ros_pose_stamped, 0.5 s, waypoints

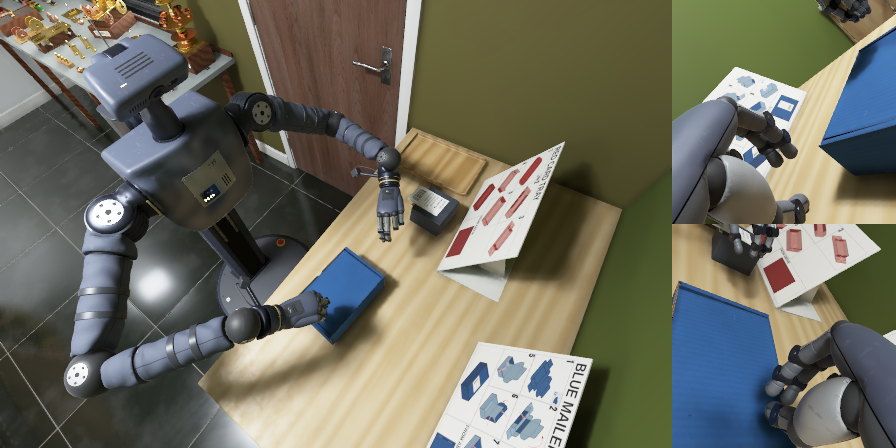R 514 -74 145, 8 26 -96, 47 84 27, 2, tips 15 39 124, 23 56 125, 6 56 125, -10 40 65, -22 39 59. L 543 223 135, 38 -37 -85, -38 77 -51, 31, tips 15 -24 124, 23 -70 125, 6 -70 125, -10 -40 66, -21 -39 59. Base. Camera 778 -205 969, -39 37 -84, 79 60 -9
right_pose: {position: {x: 0.5141, y: -0.0740, z: 0.1448}, orientation: {x: 0.247, y: 0.959, z: 0.138, w: 0.004}}
right_gripper: {position: 0.0022}
right_thumb: {thumb_x: 0.0152, thumb_y: 0.0387, thumb_z: 0.1239}
right_index: {index_x: 0.0233, index_y: 0.0559, index_z: 0.1250}
right_middle: {middle_x: 0.0064, middle_y: 0.0560, middle_z: 0.1246}
right_ring: {ring_x: -0.0099, ring_y: 0.0400, ring_z: 0.0651}
right_little: {little_x: -0.0216, little_y: 0.0395, little_z: 0.0590}
left_pose: {position: {x: 0.5426, y: 0.2233, z: 0.1345}, orientation: {x: -0.240, y: 0.930, z: -0.237, w: 0.144}}
left_gripper: {position: 0.0313}
left_thumb: {thumb_x: 0.0152, thumb_y: -0.0239, thumb_z: 0.1239}
left_index: {index_x: 0.0235, index_y: -0.0699, index_z: 0.1252}
left_middle: {middle_x: 0.0064, middle_y: -0.0704, middle_z: 0.1247}
left_ring: {ring_x: -0.0097, ring_y: -0.0398, ring_z: 0.0661}
left_little: {little_x: -0.0211, little_y: -0.0387, little_z: 0.0594}
base: {forward: 0.0000, left: 0.0000, turn_left: 0.000}

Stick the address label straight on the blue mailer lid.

right_pose: {position: {x: 0.5382, y: -0.0757, z: 0.1528}, orientation: {x: 0.134, y: 0.985, z: 0.104, w: 0.012}}
right_gripper: {position: 0.0044}
right_thumb: {thumb_x: 0.0148, thumb_y: 0.0369, thumb_z: 0.1246}
right_index: {index_x: 0.0234, index_y: 0.0562, index_z: 0.1249}
right_middle: {middle_x: 0.0061, middle_y: 0.0564, middle_z: 0.1249}
right_ring: {ring_x: -0.0098, ring_y: 0.0402, ring_z: 0.0656}
right_little: {little_x: -0.0210, little_y: 0.0395, little_z: 0.0583}
left_pose: {position: {x: 0.5118, y: 0.3130, z: 0.1445}, orientation: {x: -0.362, y: 0.846, z: -0.334, w: 0.203}}
left_gripper: {position: 0.0337}
left_thumb: {thumb_x: 0.0152, thumb_y: -0.0223, thumb_z: 0.1238}
left_index: {index_x: 0.0237, index_y: -0.0708, index_z: 0.1252}
left_middle: {middle_x: 0.0064, middle_y: -0.0712, middle_z: 0.1247}
left_ring: {ring_x: -0.0097, ring_y: -0.0408, ring_z: 0.0656}
left_little: {little_x: -0.0209, little_y: -0.0387, little_z: 0.0595}
base: {forward: 0.0000, left: 0.0000, turn_left: 0.001}
